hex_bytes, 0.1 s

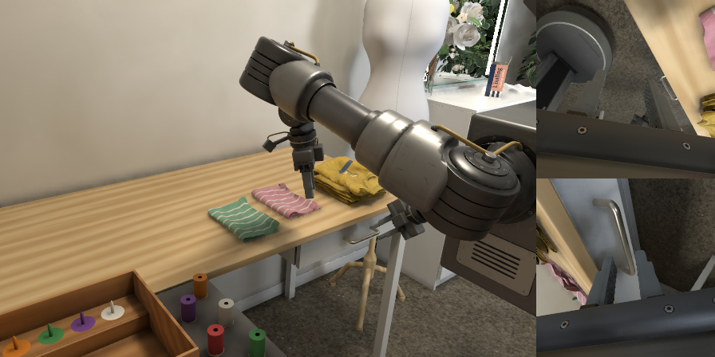R 351 640 1159, -58 69 43, 43 70 -57, 24. L 123 459 1035, 21 98 -3, 16 0 99, 47. Base. Camera 1392, 1 39 92, 100 -4 0

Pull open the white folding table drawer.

803804851800800800C7080080080080080080093A800800800
